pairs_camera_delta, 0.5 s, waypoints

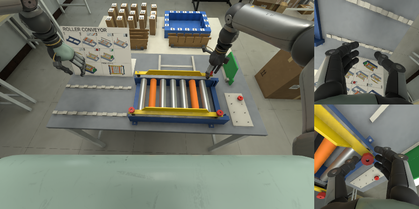R 319 -194 742, 3 48 88, 66 -67 35, 41, tips 0 -29 145, 23 27 146, 0 29 147, -23 27 146. L -401 -165 609, -1 49 87, -98 15 -9, 38, tips 0 29 145, 23 -27 147, 0 -27 147, -23 -27 146. Base. Head 0 60. Camera 677, 0 -50 -87

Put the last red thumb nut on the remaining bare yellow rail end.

R: position x=+0 y=-2 z=-6 grip=-1 thumb thumb_x=+0 thumb_y=+0 thumb_z=+0 index index_x=+0 index_y=+1 index_z=+0 middle middle_x=+0 middle_y=-1 middle_z=-1 ring ring_x=+0 ring_y=+1 ring_z=+0 | L: position x=+0 y=+0 z=+0 grip=+1 thumb thumb_x=+0 thumb_y=+0 thumb_z=+0 index index_x=+0 index_y=+0 index_z=+0 middle middle_x=+0 middle_y=+0 middle_z=+0 ring ring_x=+0 ring_y=+0 ring_z=+0 | base forward=+0 left=+0 turn_left=+0.0
